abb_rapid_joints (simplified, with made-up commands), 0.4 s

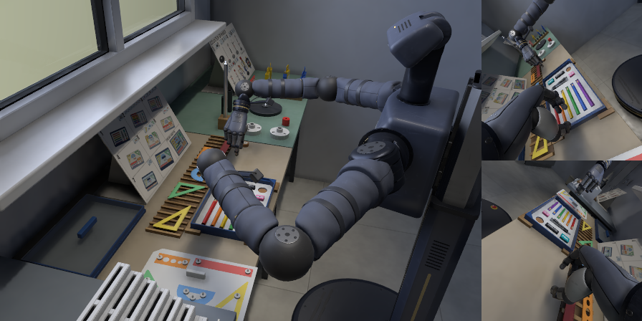R joints 76 27 -79 58 115 -78 -80, 604 -118 55, 0 3 -100, -25 97 3, 24, tips 15 20 125, 15 74 126, 6 44 74, -10 41 66, -21 39 60. L joints 66 79 -67 117 110 -62 -42, 421 271 121, 1 0 -100, -28 96 0, 24, tips 15 -27 124, 24 -66 125, 6 -66 125, -10 -40 66, -22 -39 59. Torso joints 555. Base. Camera -29 1054 816, 40 -75 -52, -87 -49 3
T_ROB_R: MoveAbsJ [76.4,27.2,-79.4,57.7,115.2,-77.6,-79.9], v10, fine, tool0;
T_ROB_R: g_MoveTo 24.1;
T_ROB_R: Set_thumb [15.3,19.6,124.7];
T_ROB_R: Set_index [15.2,73.7,125.5];
T_ROB_R: Set_middle [6.5,43.6,73.7];
T_ROB_R: Set_ring [-9.6,40.6,65.6];
T_ROB_R: Set_little [-21.1,38.7,59.7];
T_ROB_L: MoveAbsJ [65.8,79.5,-66.9,117.5,109.7,-61.9,-42.5], v10, fine, tool0;
T_ROB_L: g_MoveTo 24.0;
T_ROB_L: Set_thumb [15.3,-27.2,124.0];
T_ROB_L: Set_index [23.7,-66.2,125.0];
T_ROB_L: Set_middle [6.1,-66.4,124.9];
T_ROB_L: Set_ring [-9.6,-40.1,66.0];
T_ROB_L: Set_little [-21.6,-39.1,59.2];
Set_torso [555.1];
Set_base [0.0,0.0,0.0];

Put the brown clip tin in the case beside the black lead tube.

T_ROB_R: MoveAbsJ [77.5,26.4,-76.5,39.1,114.9,-88.7,-94.7], v300, fine, tool0;
T_ROB_R: g_MoveTo 23.9;
T_ROB_R: Set_thumb [15.3,19.9,124.6];
T_ROB_R: Set_index [15.2,73.6,125.5];
T_ROB_R: Set_middle [6.5,43.7,73.9];
T_ROB_R: Set_ring [-9.6,41.0,65.0];
T_ROB_R: Set_little [-20.5,38.8,59.0];
T_ROB_L: MoveAbsJ [65.8,79.6,-66.9,117.4,109.9,-62.0,-42.7], v10, fine, tool0;
T_ROB_L: g_MoveTo 24.3;
T_ROB_L: Set_thumb [15.5,-27.0,124.0];
T_ROB_L: Set_index [23.6,-66.4,125.1];
T_ROB_L: Set_middle [6.1,-66.5,124.9];
T_ROB_L: Set_ring [-9.6,-40.1,66.2];
T_ROB_L: Set_little [-21.4,-39.1,59.1];
